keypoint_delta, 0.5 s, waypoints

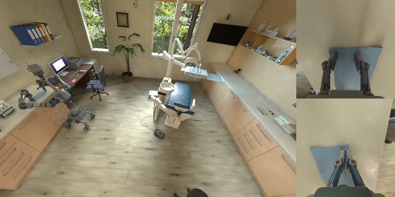R -2022 1483 1713, -3 100 1, 99 3 -15, 2. L -2072 1504 1437, 0 100 0, -99 0 13, 46. Base. Camera 2419, 4 68 74, 100 -6 0

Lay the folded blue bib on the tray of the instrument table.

R501526500505500499497500500 L500502500504500500495499501 B500500500
